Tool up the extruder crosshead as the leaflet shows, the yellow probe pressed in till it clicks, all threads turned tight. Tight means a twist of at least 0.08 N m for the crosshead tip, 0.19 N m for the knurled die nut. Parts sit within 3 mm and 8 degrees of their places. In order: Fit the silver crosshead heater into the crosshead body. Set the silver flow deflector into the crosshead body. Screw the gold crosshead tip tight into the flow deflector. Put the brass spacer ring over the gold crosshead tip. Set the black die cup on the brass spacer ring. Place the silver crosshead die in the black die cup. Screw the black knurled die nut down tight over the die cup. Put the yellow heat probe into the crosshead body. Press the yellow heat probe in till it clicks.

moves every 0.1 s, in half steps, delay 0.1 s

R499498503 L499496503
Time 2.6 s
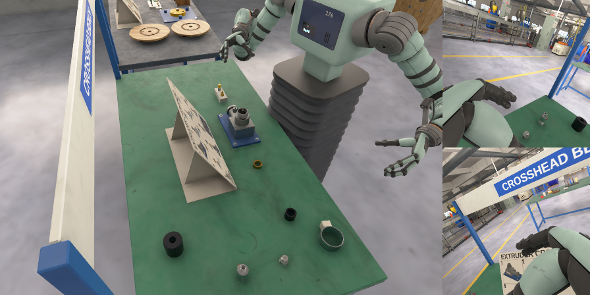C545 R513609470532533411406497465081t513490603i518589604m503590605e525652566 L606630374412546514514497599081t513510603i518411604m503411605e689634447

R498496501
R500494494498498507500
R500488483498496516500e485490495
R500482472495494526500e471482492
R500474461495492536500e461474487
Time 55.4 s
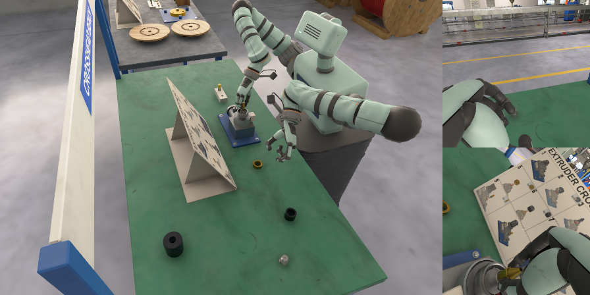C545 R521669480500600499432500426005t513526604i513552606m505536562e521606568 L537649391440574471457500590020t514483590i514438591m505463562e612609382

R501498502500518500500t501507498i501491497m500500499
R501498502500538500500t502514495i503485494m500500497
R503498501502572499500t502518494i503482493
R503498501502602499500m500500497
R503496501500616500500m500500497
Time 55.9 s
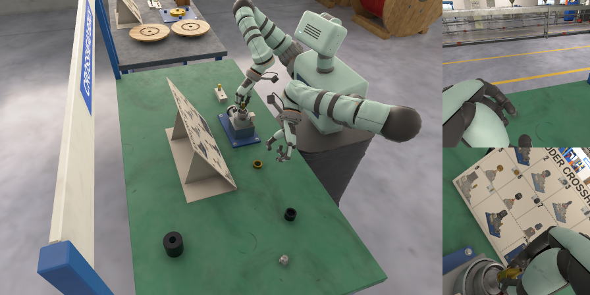C545 R521669480501600500413500450003t512527604i513549605m505537560e523602561 L536649391440574471457500590020t514483590i514438591m505463562e612609382

R503496501500620500500
R503498501501620502500m500500497
R503498503501618502500
R503498503500618500500
R503498501500618500500t504517494m500500498
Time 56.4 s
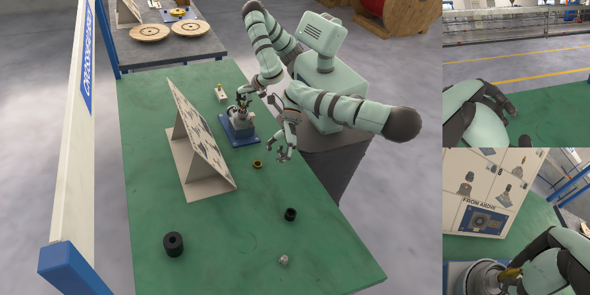C545 R521669480500600499417501556003t512527604i513549605m506537556e531597535 L537649390440574471457500590020t514483590i514438591m505463562e612609382

R503498501502618499500
R503498501500618500500
R503498501500616500500m500501499
R501498502499616498500
R501498502499618498500
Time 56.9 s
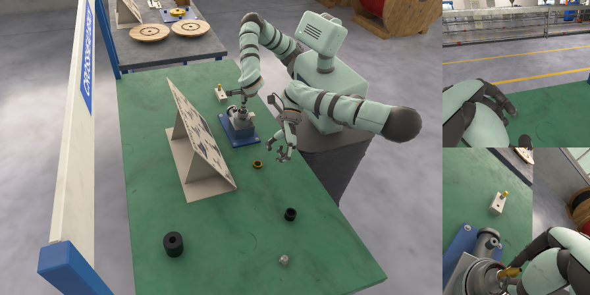C545 R521669480499600500514500599003t513528604i513550605m506537554e528606525 L537649391440574471457500590020t514483590i514438591m505463562e612609382

R501498502499618498500
R501498502499616498500
R501498504500618500500
R501498504498618501500
R501498504497618499500
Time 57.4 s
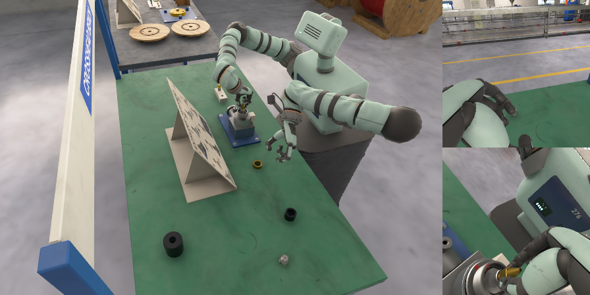C545 R521670480499600500595500531003t513528604i513550605m506538553e514619540 L537649391440574472457500590020t514483590i514438591m505463562e612609382

R501498502497620499500
R501498502497620499500
R501498502497618499500
R501498502497612499500
R503496501497586499500
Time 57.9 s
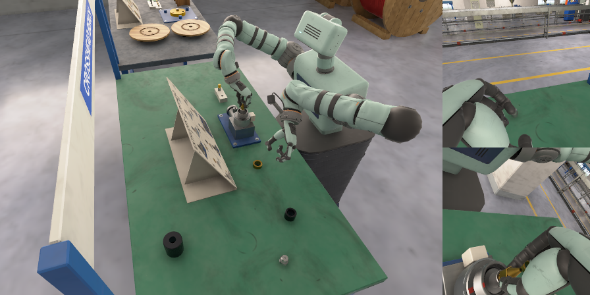C545 R521670480499600501569501428003t513528604i513550605m506538553e512621566 L537649391440574472457500590020t514483590i514438591m505463562e612609382

R503496501497554499500
R503496501497528499500
hold
hold
hold
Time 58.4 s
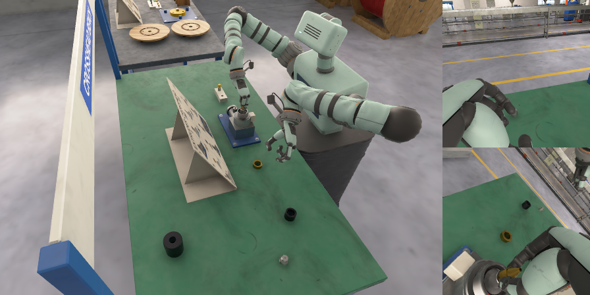C545 R521670480501600500529500404003t513528604i513550605m506538553e517615574 L537649391440574471457500590020t514483590i514438591m505463562e612609382

R503496503500504500500t501509497i501491497
R503496503500510500500t500499500i500499500
Ri500501500
R501498502499500503500t501499500i500502500
R501498502501480502500t501499500i500502500
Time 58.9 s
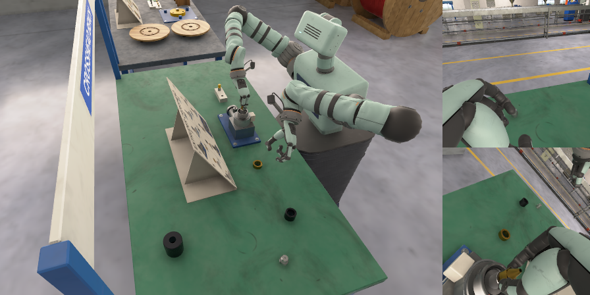C545 R521669480501600500525500403006t512526604i513551606m506538553e517614574 L537649391440574471457500590020t514483590i514438591m505463562e612609382

R501498502500456500500t501498500i500502500
R501498502500424500500t500496500i500505500m500500502
R501498502500398500500m500498504
R502498499500386500500m500499506
R504498499500382500500m500500505
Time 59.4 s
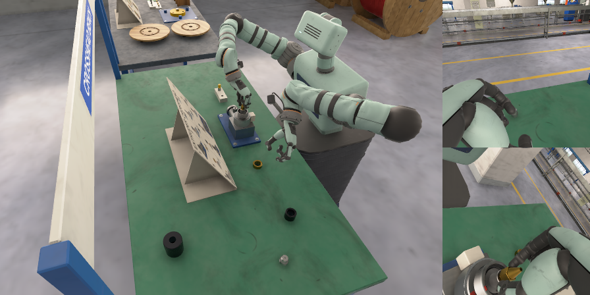C545 R521670480500600500572500430012t513522604i513556606m506537555e512622566 L537649391440574471457500590020t514483590i514438591m505463562e612609382

R504498500500382500500m500500502
R504496500501382502500m500500502
R503496501501382502500
R503498503501382502500m500500502
R503498503499382503500
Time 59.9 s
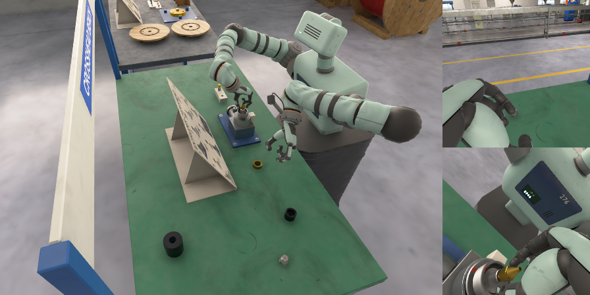C545 R521670480501600499594499534013t513522604i513557606m506536560e513621540 L537649391440574471457500590020t514483590i514438591m505463562e612609382

R501496504500382504500m499500502
R500496504500382504500
R500496504501382504500m500500501
R500496504501382504500
R501498504499382503500
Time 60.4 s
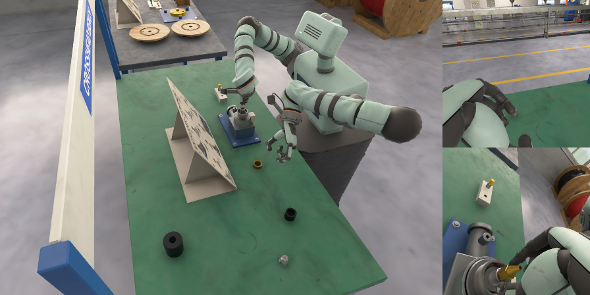C545 R521670480501600499511501599013t513522604i513557606m505536562e527607526 L537649390440574471457500590020t514483590i514438591m505463562e612609382

R501498504498382501500
R499496503500384500500
R501496502501386502500
R501496504498384501500
R501496504498384501500
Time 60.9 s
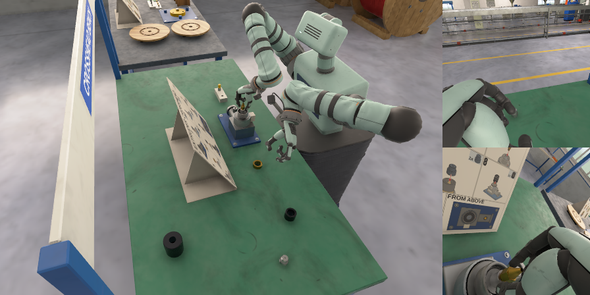C545 R521670480500600500415500552013t513522604i513557606m506536563e530598535 L537649391440574472457500590020t514483590i514438591m505463562e612609382

R501496502498384501500
R501498502500386500500
R501498504500390500500t500502500i500496499
R501498504499414498500t500504501i500494500
R499496503497444499500t500504500
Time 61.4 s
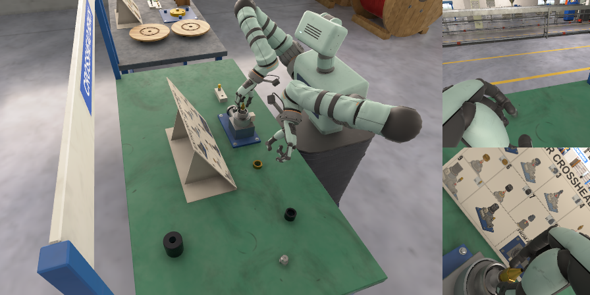C545 R521670480499600500415500447012t513522604i513557605m506536563e523603561 L537649391439574472457500590020t514483590i514438591m505463562e612609382

R500496500497472499500t500504500i500495500
Rt500505500i501494500
Ri500498500
R503498501500504500500t500503499i500495498
R501498502500518500500t501510496i502488495m500500498
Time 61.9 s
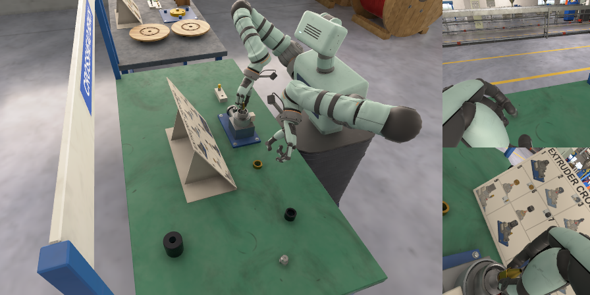C545 R521669480500600499432499427005t513526605i513551606m506536563e521607568 L537649391440574471457500590020t514483590i514438591m505463562e612609382

R501498502502538499500t502516494i503482493m500500497
R503498501502572499500t502519493i503482492
R503498501500602500500m500500497
R503498501500616500500m500500497
R503496503500618500500t503518493i503482493
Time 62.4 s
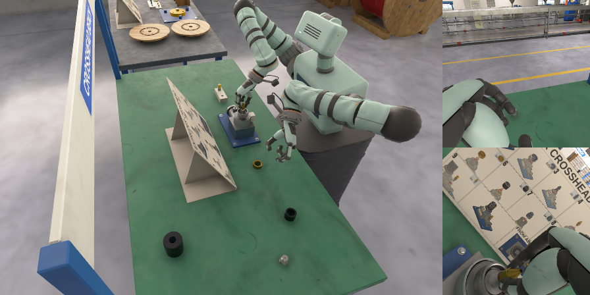C545 R521670480501600500405501470003t512527604i513549605m506537560e524601555 L537649391440574471457500590020t514483590i514438591m505463562e612609382

R503498503501618502500m500500497
R503498501501618502500
R503498503500618500500
R503498503500618500500t504517494m500500498
R503498501502618499500
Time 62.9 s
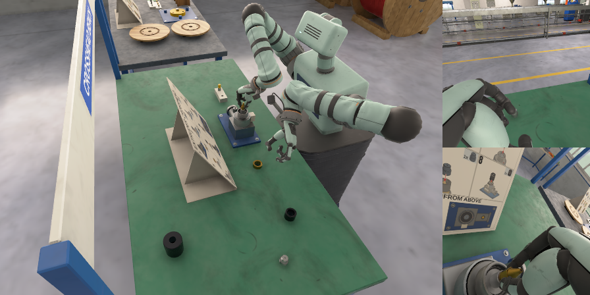C545 R521670480500600499432501573003t512528604i513550606m506537556e531599532 L537649390440574471457500590020t514483590i514438591m505463562e612609382

R503498501499616498500
R503498501500616500500i503481492m500501498
R501498502500616500500
R501498502500616500500
R501498502497616499500
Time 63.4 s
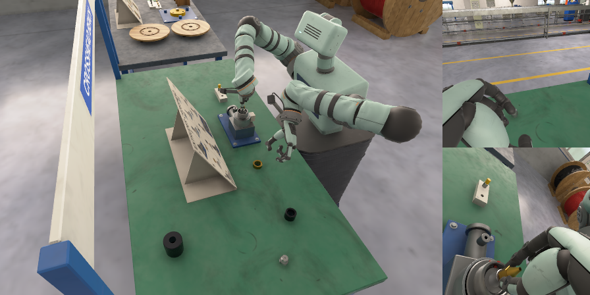C545 R521670480500600500536500593003t512528604i517550606m506538553e525609526 L537649391439574472457500590020t514483590i514438591m505463562e612609382

R500498504497616499500
R500498504499616498500t505517494i498481491
R501498504499618498500
R501498504498618501500t508517493
R501498502498618501500
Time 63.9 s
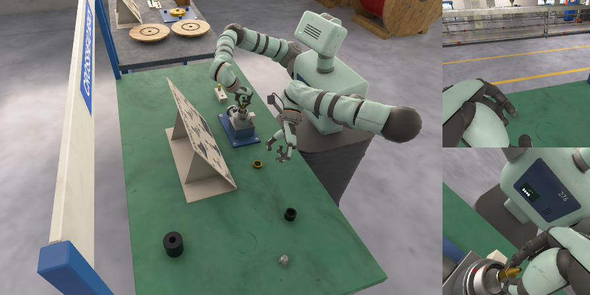C545 R521670480500600501600500509003t511528604i515549605m506538553e511623546 L537649391439574472457500590020t514483590i514438591m505463562e612609382

R501498502497618499500t506518493i502482492
R501498502497618499500
R501498504498614501500e526466580
R504496505496586501500i497481491
R506496504496552500500
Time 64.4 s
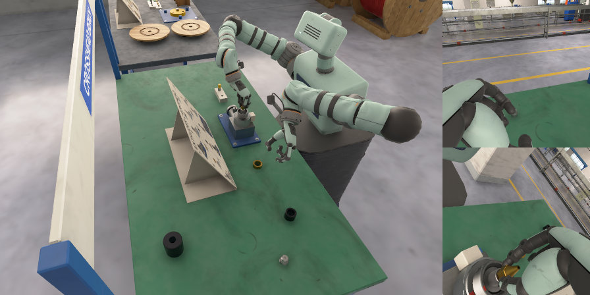C545 R521670480500600501552501415002t513528604i522548605m506538553e513621570 L536649390440574472457500590020t514483590i514438591m505463562e612609382

R505496502498526501500t508518493
Ri503484493
hold
hold
R503496503498504501500t501514495i502487495
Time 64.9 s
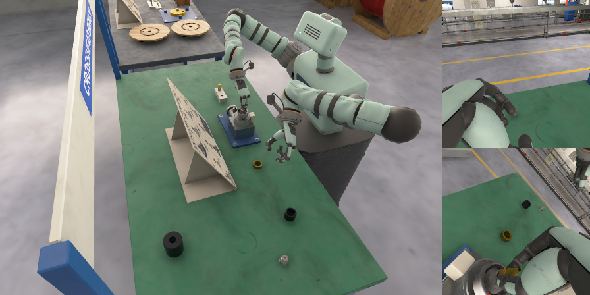C545 R521670480500600500529500404003t517528604i513549605m506538553e516617574 L536649391440574472457500590020t514483590i514438591m505463562e612609382

R503496503498510501500t500504499i501495499
Rt500499500i500501500
R503498501500498500500t500498500
R503498501500472500500t501498500i500501500
R501498502501442502500t501498500i500501500
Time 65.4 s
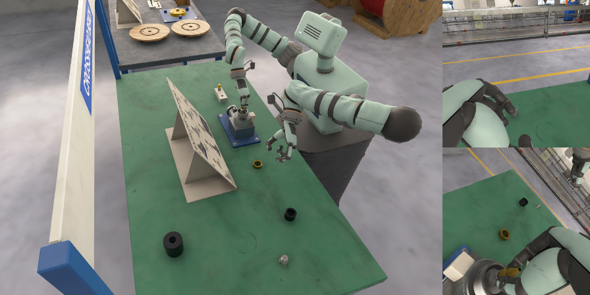C545 R521670480500600499526499403006t517526604i513551606m506538553e516617575 L537649391439574471457500590020t514483590i514438591m505463562e612609382

R501498502501414502500t500495500i500505500m500500501
R501498502500394500500t498497500i500506499m500500502
R502498499500384500500t497498500i500505499m500499506
R502498499500382500500t497499500i500502500m500500505
R503498501501382502500t497499500m500500505
